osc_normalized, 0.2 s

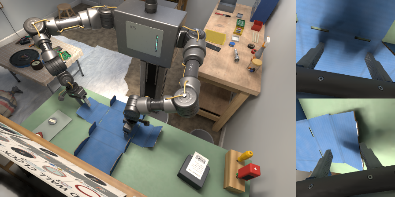R 462 -245 60, 1 34 -94, -2 -94 -34, 60. L 484 77 16, 0 -13 -99, 100 -2 0, 90. Base. Camera 879 313 922, -58 -20 -79, -39 92 5

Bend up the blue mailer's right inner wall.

[0.002, 0.089, 0.048, 0.071, -0.009, -0.004, -0.08, 0.000, 0.000, 0.000, 0.000, 0.000, 0.000, -0.63, 0.000, 0.000, 0.000]
